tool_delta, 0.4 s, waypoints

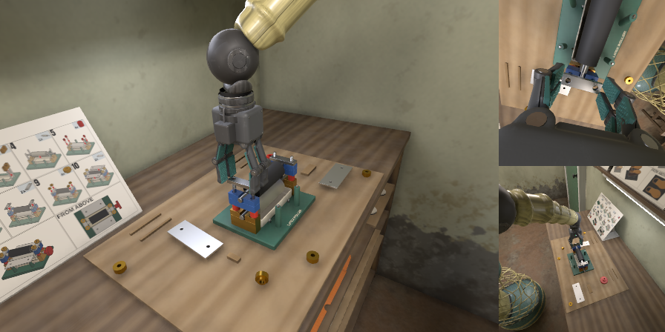R -31 307 510, 0 100 -1, 82 0 -57, 67. Base. Camera 464, -3 48 87, 100 5 0

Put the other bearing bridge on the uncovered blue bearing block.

R500500522500500500489 B500500500
